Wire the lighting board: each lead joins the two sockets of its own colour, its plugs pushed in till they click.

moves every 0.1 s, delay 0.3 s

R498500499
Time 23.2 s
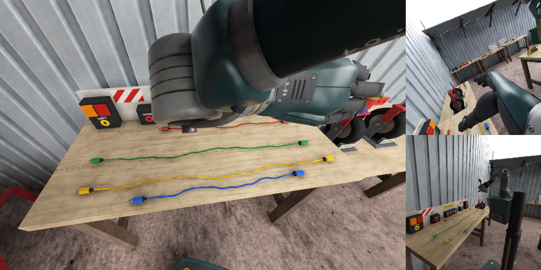C546 R544525306558537573582478447096t515488623i521606624m504606625r487607622l472604602e550474244

hold
Ri501500500r500489501l500498501
R499499499i502500500m501500500r500458494l502476507
Ri502500500m502500500r502437467l506446496
Rm502500500r503451448l507440468
Rl505463455
Rl501490466
Rl500500486
Rr500500495l500501494
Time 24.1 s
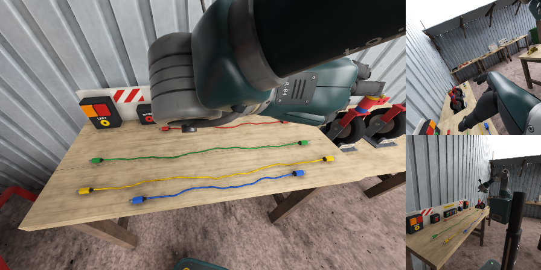C546 R545525306558537573582478447096t515488623i523605624m506606625r490540580l478541585e550474244

R499500500
R499502501498499501500
R500505504495497502500
R502508507492494503500e518505507
R503512510490492504500e526508510
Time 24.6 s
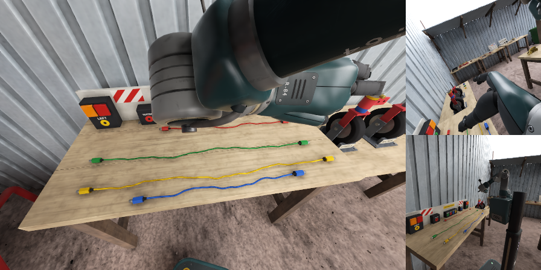C546 R545525307557537573582478447096t515488623i523606624m506606625r490540567l479539560e550474244

R504515513487489506500e532511512
R504518515485487507500e537514513
R505520516483485507500e542519514
R506523517482483507500e546525514
R508525517483481507500e550531512
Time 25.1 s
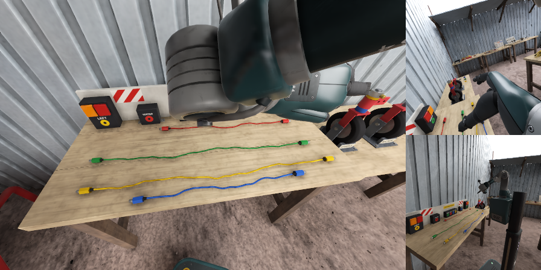C546 R546532312544554572590477463096t515488623i523606624m506606625r490540566l479539560e564479249

R510526516484480506500e552536510
R513526515484479506500e553541506
R515526514485479505500e553546501
R519526512488479504500e551551496
R523526509490479502500e548554489
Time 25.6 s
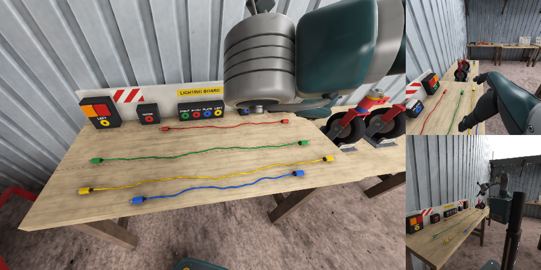C546 R550545321514579560598482500096t515488623i523606624m506606625r490540566l479539560e589495255

R527526506492480500500e544555482
R531526503494482498500e539555476
R535525500495484495500e534553471
R538525496496486493500e528550466
R540524492496488491500e522544462
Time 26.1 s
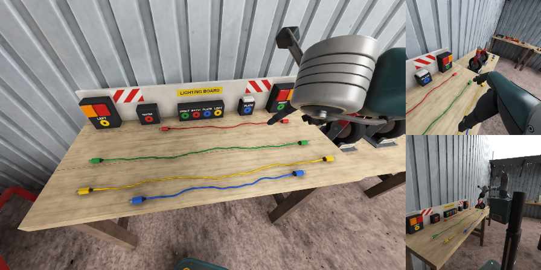C546 R562560326492590543592490538096t515488623i523606624m506606625r490540566l479539560e612522248

R541523488496490490500e517540459
R540521485496491489500e512536458
R538519484496493488500e508530460
R535516483496494488500
R532514483496495488500
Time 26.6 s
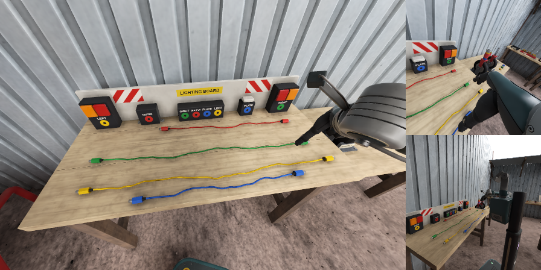C546 R583573322496594534579482559096t515488623i523606624m506606625r490540566l479539560e623544229

R528511483496497489500
R522508485497498491500
R516506488497498493500
R510504491498499495500
R505502495
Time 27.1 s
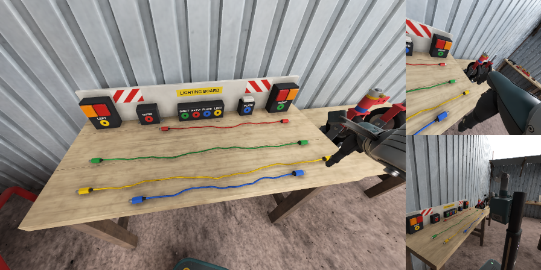C546 R602581313513596527569472567096t515488623i523606624m506606625r490540566l479539560e623552213

R501500498500500499500
hold
hold
hold
hold
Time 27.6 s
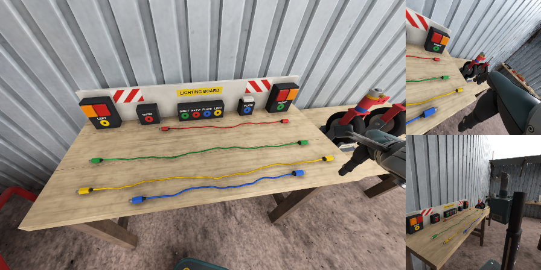C546 R606583310518595525566470569096t515488623i523606624m506606625r490540566l479539560e623554210

R497499499
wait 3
R499498499
R499493499e500495498
R499485499e500487498
R498478499e500481498
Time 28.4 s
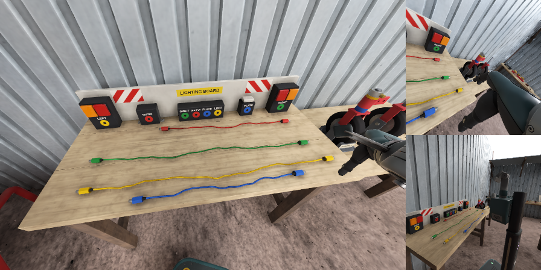C546 R606582310518595525566470569096t515488623i523606624m506606625r490540566l479539560e623554210

R498474499e500480499
R498476499e500481498
R499479499e500481498
R499480499e500481498
R499480499e500481498
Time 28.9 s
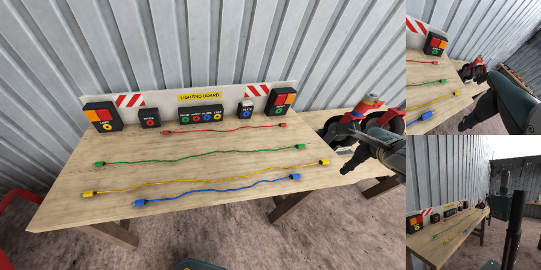C546 R606580310518595525566470569096t515488623i523606624m506606625r490540566l479539560e623553210

R499480499e500481498
R499480500e500480498
R498480500e500480498
R498484499e500481497
R498491499e500488497
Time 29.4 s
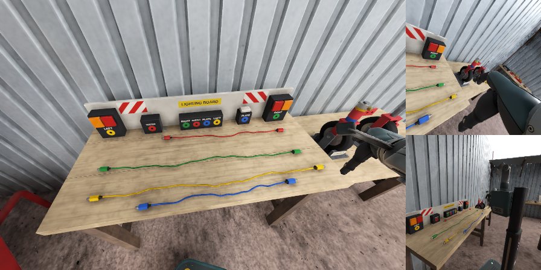C546 R606581310518595524566470569096t515488623i523606624m506606625r490540566l479539560e623554210

hold
hold
hold
hold
R490506501499500501500t500502500i500495501m500498500
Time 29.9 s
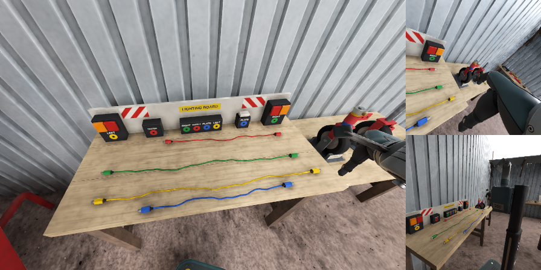C546 R606583310518595524566470569096t515488623i523606624m506606625r490540566l479539560e623554210

R479514503498499502500t500507501i500490501m500493500
R467524506499499503500t500512501i500486501m500488500
R459530507501499504500t500514501i501488500m500488500
R453535507502499503500t500512500i501489500m500488500
R449538507503499502500t500511500i500489500m500488500
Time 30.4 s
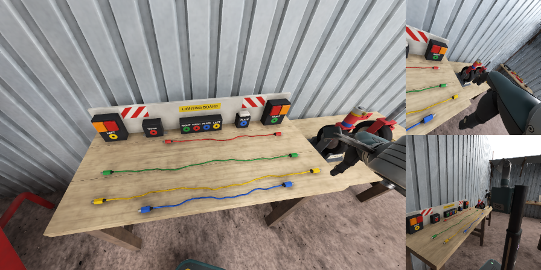C546 R599588312516596523566472570087t515495624i523595626m506599625r490540566l479539560e624553216

R448539509503499503500t500512500i500489500m500488500
R448539509501500505500t500505500i500495500m500489500e488511559
R449538509497499507500t500504500i500496500m500495500e484513556
R450537510493498509500t500503500m500497500
R454536511484498514500
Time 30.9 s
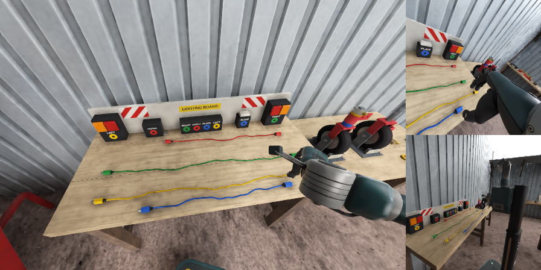C546 R573608317510596527567473570051t515513624i524578626m506580625r490540566l479539560e621557243

R459532511477497518500t500503500i500498500m500497500
R468524509479497517500t501511499i499494499m500493499r500501498l500500498
R476516506485497513500t500502500i500499500m500499500r500501500l501500500
R487508503492498507500t500499500i500502500m500502500
R495502501r500500501l500500501
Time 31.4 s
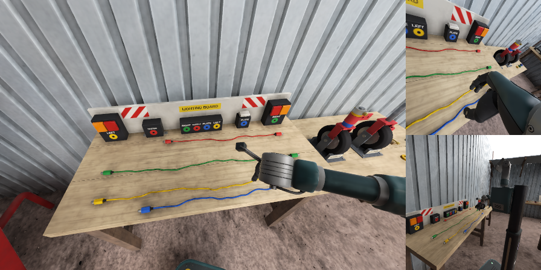C546 R551626322485599500566510574040t515519624i523574625m506574625r490540566l478539559e613563263

hold
Rt500499500
hold
hold
B500503503
